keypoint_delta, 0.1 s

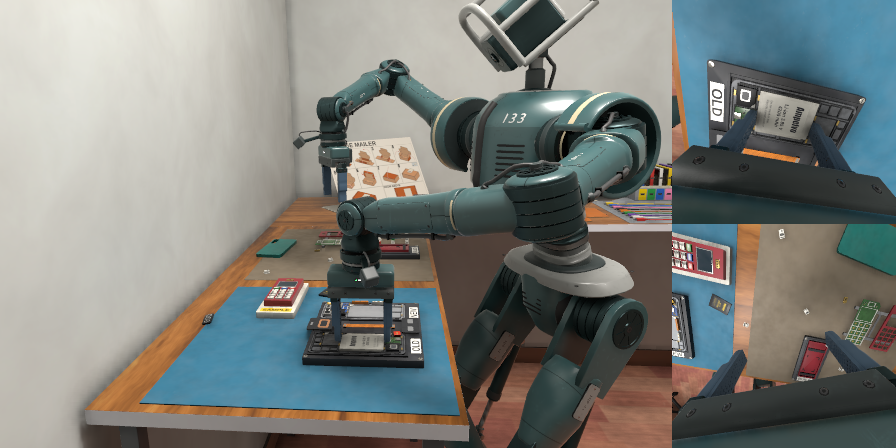R -12 231 1284, -1 100 -1, -31 0 95, 110. L 32 396 823, 0 100 -1, -99 0 12, 73. Base. Camera 429, -1 23 97, 100 4 0

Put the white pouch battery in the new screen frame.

R500500500 L500497500505501500496501500 B500500500
